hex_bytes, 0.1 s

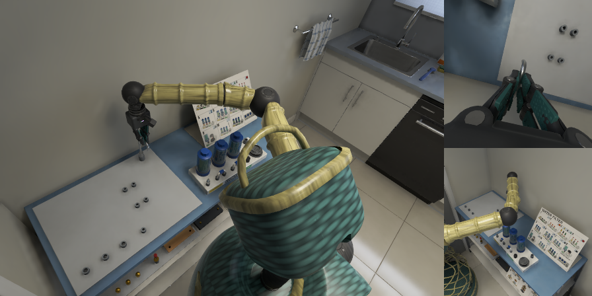R -255 798 755, 1 100 -1, -73 0 -69, 8. Camera 986, 8 73 67, 99 -11 0

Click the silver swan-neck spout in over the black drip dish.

7FF7FE7CF800800800FF2
